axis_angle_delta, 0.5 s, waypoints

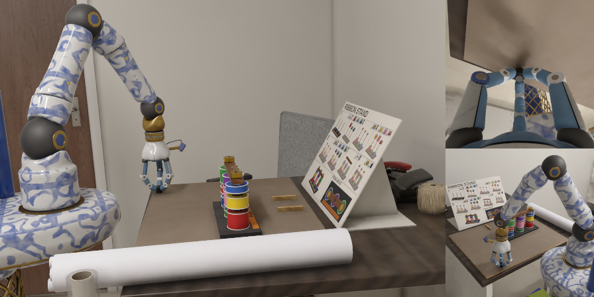R 381 208 33, 0 0 -100, -37 -93 0, 14, tips 0 -16 144, 13 7 144, -13 7 144. Base. Camera 68 -1286 449, 33 92 -20, 94 -35 -5

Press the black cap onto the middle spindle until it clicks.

position: 2.0 -6.3 5.0; rotation: 0.04 0.13 -0.99 3.4; gripper: 0.0; thumb: 0.0 1.6 -0.9; index: -2.0 -1.2 -1.3; middle: 2.0 -1.1 -1.3
base: 0.0 0.0 0.0
